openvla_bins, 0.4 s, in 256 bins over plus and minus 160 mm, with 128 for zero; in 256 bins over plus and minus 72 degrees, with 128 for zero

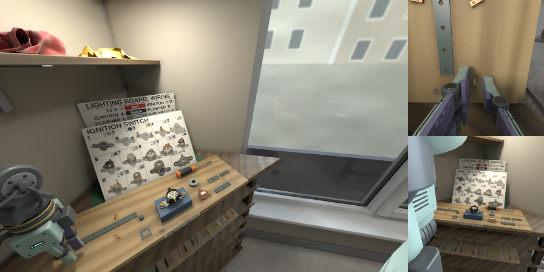R -344 298 347, 0 88 47, 57 39 -72, 15. Base. Camera 484, 0 -88 -47

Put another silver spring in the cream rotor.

127 137 133 128 128 128 32 128 128 128
